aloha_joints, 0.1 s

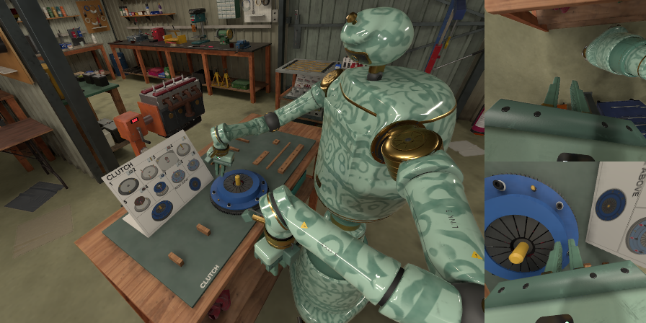R joints 54 19 -50 82 83 -124 13, 542 -149 110, 16 -5 -99, 94 -29 17, 13. L joints 64 78 -62 127 121 -113 32, 347 349 208, 0 0 -100, -79 -62 0, 21. Torso joints 419. Base. Camera 399 642 750, 4 -80 -59, -100 0 -7
[1.118, 1.360, -1.083, 2.213, 2.118, -1.969, 0.564, 0.19, 0.950, 0.325, -0.874, 1.426, 1.449, -2.164, 0.225, 0.12, 0.419, 0.000, 0.000, 0.000]

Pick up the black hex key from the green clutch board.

[1.118, 1.359, -1.083, 2.213, 2.118, -1.970, 0.565, 0.19, 0.915, 0.408, -0.849, 1.483, 1.408, -2.080, -0.002, 0.12, 0.419, 0.000, 0.000, 0.000]
